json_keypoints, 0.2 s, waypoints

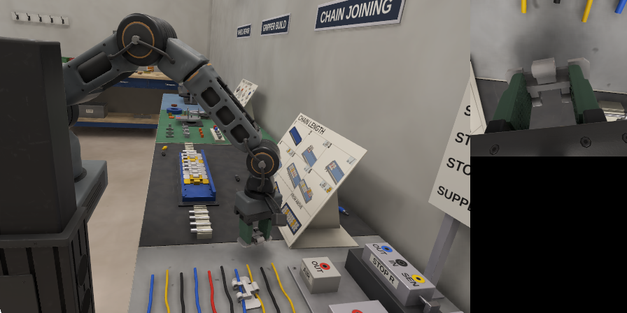R -115 -494 54, 0 0 -100, -35 94 0, 42. Base. Camera -705 -313 456, 93 -18 -33, -17 -98 8
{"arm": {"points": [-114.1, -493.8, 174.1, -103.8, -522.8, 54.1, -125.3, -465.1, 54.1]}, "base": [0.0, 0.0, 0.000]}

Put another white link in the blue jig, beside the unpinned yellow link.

{"arm": {"points": [15.8, -444.7, 214.1, 20.9, -470.1, 94.2, 9.9, -419.7, 94.1]}}
